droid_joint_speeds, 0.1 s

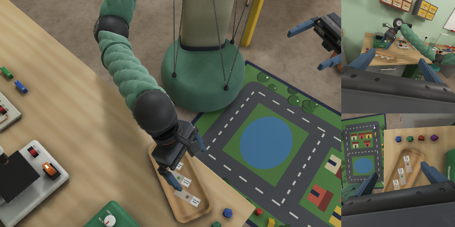R joints 46 21 -25 81 51 -93 149, 950 -199 137, 26 39 -89, 84 -54 0, 110. L joints 21 39 -21 122 -90 40 -31, 702 109 287, 42 -91 -7, -91 -42 3, 110. Torso joints 669. Camera 1218 -260 845, -51 2 -86, 3 100 1

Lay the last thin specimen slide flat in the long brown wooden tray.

[0.00, 0.00, 0.00, 0.00, 0.00, 0.00, 0.00, 0.00, 0.00, 0.00, 0.00, 0.00, 0.00, 0.00, 0.00, 0.00, 0.000]
